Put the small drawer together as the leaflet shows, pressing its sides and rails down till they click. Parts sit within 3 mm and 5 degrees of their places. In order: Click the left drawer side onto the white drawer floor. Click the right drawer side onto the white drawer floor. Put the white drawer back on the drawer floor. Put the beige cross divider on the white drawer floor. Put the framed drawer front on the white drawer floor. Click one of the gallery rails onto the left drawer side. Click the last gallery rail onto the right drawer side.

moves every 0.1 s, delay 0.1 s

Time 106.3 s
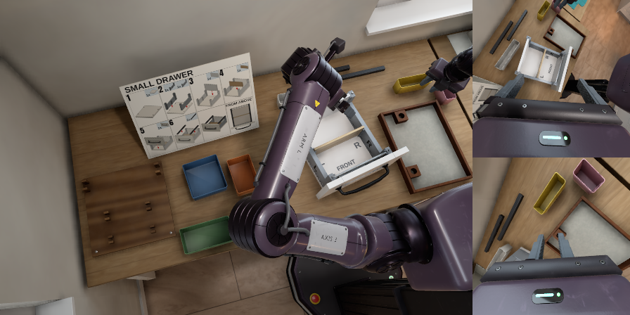C570 R664773413493597523575520437028e731693357 L563708363553584511558474422110e512654275

R525499519503529505500
R526499520503528506500e505499496
R526499520503528506500
R525499520504528506500
R522499518504526506500
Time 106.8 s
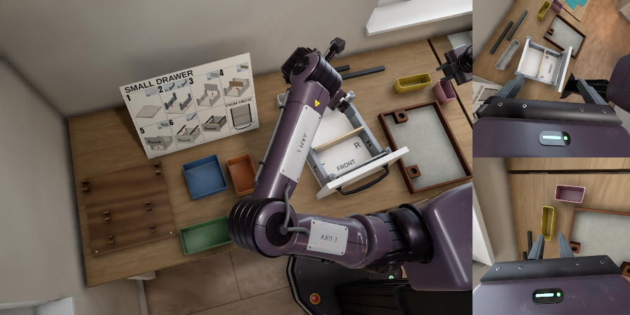C570 R679772424498595531528530409028e735694354 L563708363553584511558474422110e512653275

R520499515504522506500
R514499510503516504500
R508499505502510503500
R504499502
R502499500500501500500
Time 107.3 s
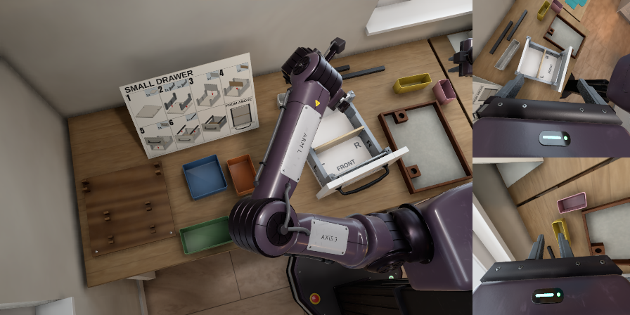C570 R687773431500593536495536407028e736695353 L563708363553584511558474422110e512653275

hold
hold
hold
R499499498
R498499498
hold
